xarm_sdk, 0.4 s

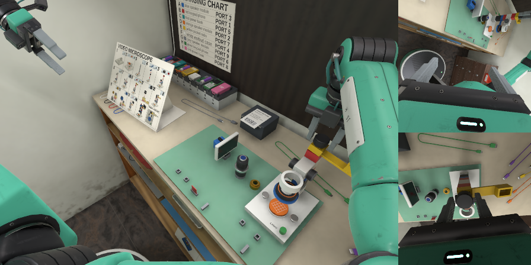R 603 -526 272, 5 -1 -100, -23 -97 -1, 43. L 405 145 406, 13 -64 -76, -17 -77 62, 110. Camera 132 -470 651, 62 40 -68, 52 -85 -3
right.set_servo_cartesian([603.3, -525.6, 272.2, -179.7, -2.8, -13.4])
right.set_gripper_position(333)
left.set_servo_cartesian([404.9, 144.8, 406.4, 140.7, -12.1, -3.0])
left.set_gripper_position(850)

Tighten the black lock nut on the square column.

right.set_servo_cartesian([603.1, -528.5, 272.5, -181.0, -3.0, 36.4])
left.set_servo_cartesian([405.0, 144.7, 406.2, 140.7, -12.1, -3.0])
